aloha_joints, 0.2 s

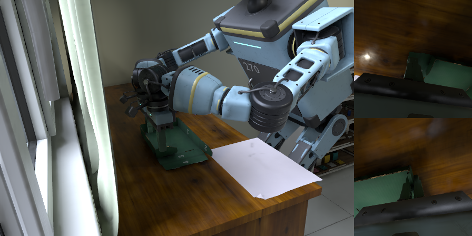R joints 98 23 -73 88 68 -96 63, 544 -101 17, 0 0 -100, -3 -100 0, 6. L joints 101 28 -65 85 69 -104 48, 582 176 78, 0 4 -100, -3 -100 -4, 0. Torso joints 342. Base. Camera 807 927 492, -32 -87 -38, -93 37 -6
[1.771, 0.484, -1.142, 1.475, 1.199, -1.819, 0.845, 0.00, 1.709, 0.399, -1.277, 1.539, 1.184, -1.676, 1.092, 0.06, 0.342, 0.000, 0.000, 0.000]

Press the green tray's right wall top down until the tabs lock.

[1.767, 0.485, -1.142, 1.493, 1.193, -1.817, 0.860, 0.00, 1.708, 0.405, -1.276, 1.542, 1.185, -1.676, 1.090, 0.03, 0.342, 0.000, 0.000, 0.000]
